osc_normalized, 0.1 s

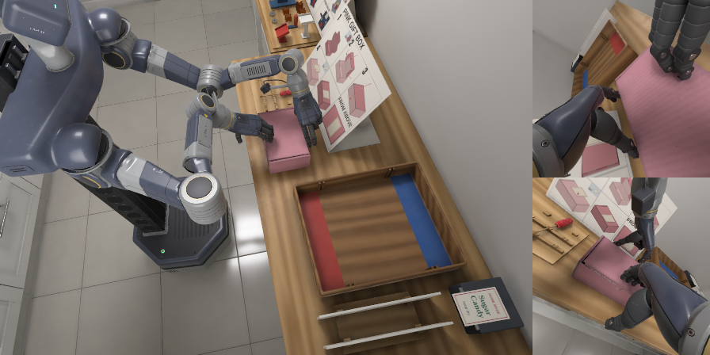R 469 -31 937, 11 0 -99, 99 6 11, 86, tips 15 -3 124, 21 97 125, 4 99 125, -13 97 122, -28 98 106. L 650 -15 920, 18 3 -98, -15 99 0, 96, tips 15 12 123, 24 -106 124, 6 -107 125, -10 -40 66, -21 -39 59. Base. Camera 493 -647 1798, 0 47 -88, 99 -10 -5

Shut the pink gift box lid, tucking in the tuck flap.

[-0.006, 0.000, -0.008, 0.000, 0.000, 0.000, -0.78, 0.000, 0.000, 0.000, 0.000, 0.000, 0.000, 0.000, 0.000, 0.000, 0.000, 0.000, 0.000, 0.000, 0.000, 0.000, 0.000, 0.000, 0.000, 0.000, 0.000, 0.000, -1.00, 0.000, 0.000, 0.000, 0.000, 0.000, 0.000, 0.000, 0.000, 0.000, 0.000, 0.000, 0.000, 0.000, 0.000, 0.000, 0.000, 0.000, 0.000]
